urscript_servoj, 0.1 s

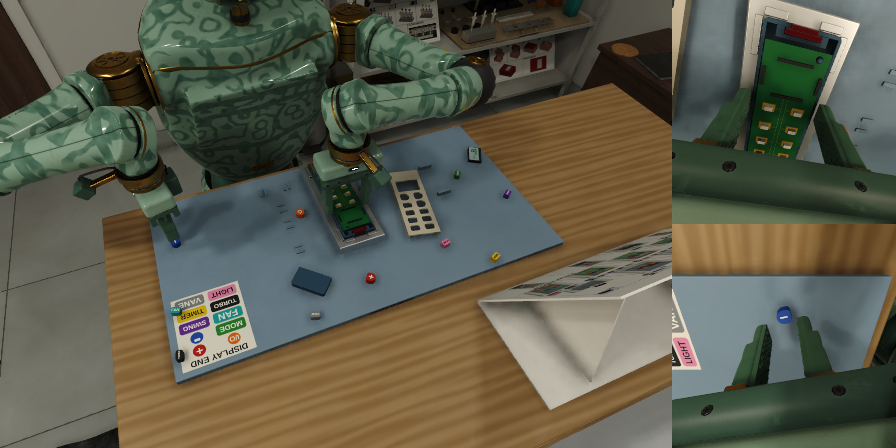R joints 116 62 -74 134 -121 128 -72, 431 -245 864, 0 0 -100, -99 -17 0, 26. L joints 114 25 -77 109 -129 128 36, 502 71 858, -1 0 -100, -5 -100 0, 62. Torso joints 109. Base. Camera 989 -180 1468, -57 27 -78, 42 91 0
servoj([2.0236, 1.0886, -1.2994, 2.3304, -2.1090, 2.2325, -1.2650]) # right
rq_move(194) # right
servoj([1.9946, 0.4357, -1.3485, 1.8948, -2.2509, 2.2387, 0.6221]) # left
rq_move(111) # left
set_torso([0.109])
set_base([0.000, 0.000, 0.0000])

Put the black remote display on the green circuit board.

servoj([2.0343, 0.4316, -1.3385, 1.8806, -2.2263, 2.2629, 0.6062]) # left
set_base([0.000, 0.000, -0.0001])
